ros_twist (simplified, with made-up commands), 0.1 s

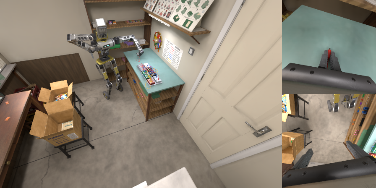R 371 -283 1219, 0 0 -100, 0 100 0, 110. L 155 601 828, -71 26 -65, 34 94 0, 10. Base. Camera 1604 -788 1882, -47 49 -73, 70 71 2

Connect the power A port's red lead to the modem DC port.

right_twist: {linear: {x: 0.000, y: 0.000, z: 0.000}, angular: {x: 0.00, y: 0.00, z: 0.00}}
right_gripper: {position: 0.110}
left_twist: {linear: {x: 0.047, y: -0.008, z: 0.223}, angular: {x: -0.18, y: -0.43, z: -0.10}}
left_gripper: {position: 0.000}
cmd_vel: {linear: {x: 0.000, y: 0.000}, angular: {z: 0.00}}
